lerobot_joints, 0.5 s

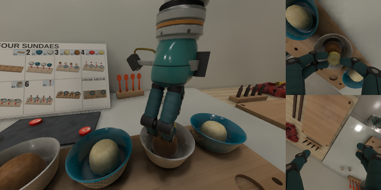R joints 62 135 -38 114 -62 89 70, 271 -503 346, 20 -17 -97, -47 85 -25, 112, tips 0 -65 145, 12 64 147, -12 63 147. L joints 107 19 -86 95 -81 76 50, 341 -105 92, 0 -1 -100, 71 -71 1, 23, tips 0 22 130, 12 -18 130, -12 -17 131. Torso joints 487. Base. Head -13 22. Camera 198 -21 222, 90 -21 -37, -23 -97 0
{"right_j1.pos": 61.9, "right_j2.pos": 134.7, "right_j3.pos": -37.9, "right_j4.pos": 113.9, "right_j5.pos": -62.0, "right_j6.pos": 89.4, "right_j7.pos": 70.4, "right_grip.pos": 89, "right_thumb_x.pos": 0.0, "right_thumb_y.pos": -65.5, "right_thumb_z.pos": 145.4, "right_index_x.pos": 11.5, "right_index_y.pos": 64.2, "right_index_z.pos": 146.9, "right_middle_x.pos": -11.5, "right_middle_y.pos": 63.4, "right_middle_z.pos": 146.6, "left_j1.pos": 106.6, "left_j2.pos": 19.2, "left_j3.pos": -86.0, "left_j4.pos": 94.7, "left_j5.pos": -81.2, "left_j6.pos": 75.8, "left_j7.pos": 50.4, "left_grip.pos": 18, "left_thumb_x.pos": 0.0, "left_thumb_y.pos": 22.4, "left_thumb_z.pos": 129.6, "left_index_x.pos": 11.5, "left_index_y.pos": -18.5, "left_index_z.pos": 130.4, "left_middle_x.pos": -11.5, "left_middle_y.pos": -17.2, "left_middle_z.pos": 130.6, "t1.pos": 487.0, "forward.pos": 0.0, "left.pos": 0.0, "turn_left.pos": 0.0, "pan.pos": -13.2, "tilt.pos": 22.0}

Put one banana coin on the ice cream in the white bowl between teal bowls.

{"right_j1.pos": 61.9, "right_j2.pos": 134.7, "right_j3.pos": -38.0, "right_j4.pos": 113.9, "right_j5.pos": -62.0, "right_j6.pos": 89.4, "right_j7.pos": 70.4, "right_grip.pos": 89, "right_thumb_x.pos": 0.0, "right_thumb_y.pos": -65.4, "right_thumb_z.pos": 145.4, "right_index_x.pos": 11.5, "right_index_y.pos": 64.3, "right_index_z.pos": 147.0, "right_middle_x.pos": -11.5, "right_middle_y.pos": 63.7, "right_middle_z.pos": 146.5, "left_j1.pos": 105.8, "left_j2.pos": 19.2, "left_j3.pos": -86.8, "left_j4.pos": 95.3, "left_j5.pos": -82.2, "left_j6.pos": 75.1, "left_j7.pos": 50.9, "left_grip.pos": 7, "left_thumb_x.pos": 0.0, "left_thumb_y.pos": 19.9, "left_thumb_z.pos": 128.3, "left_index_x.pos": 11.5, "left_index_y.pos": -15.5, "left_index_z.pos": 128.8, "left_middle_x.pos": -11.5, "left_middle_y.pos": -15.1, "left_middle_z.pos": 129.8, "t1.pos": 487.0, "forward.pos": 0.0, "left.pos": 0.0, "turn_left.pos": 0.0, "pan.pos": -13.1, "tilt.pos": 22.0}
